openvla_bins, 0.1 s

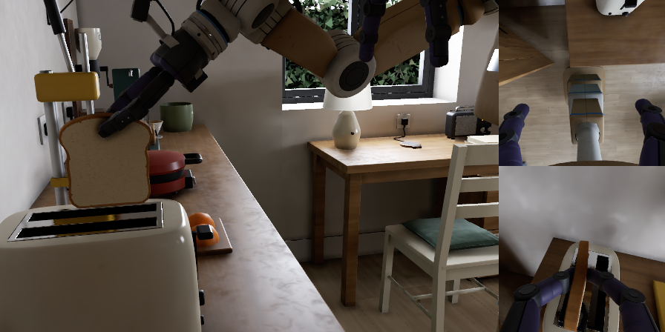R -174 -51 570, -71 69 -8, -38 -28 88, 3, tips 0 -10 145, 0 9 145. L 155 -121 485, 2 97 25, -20 -24 95, 126, tips 0 75 146, 0 -74 147. Camera 412, -2 -97 -25

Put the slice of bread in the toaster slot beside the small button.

124 130 125 126 135 125 1 128 128 128 128 128 128 128 128 128 128 128 128 255 128 128 128 128 128 128
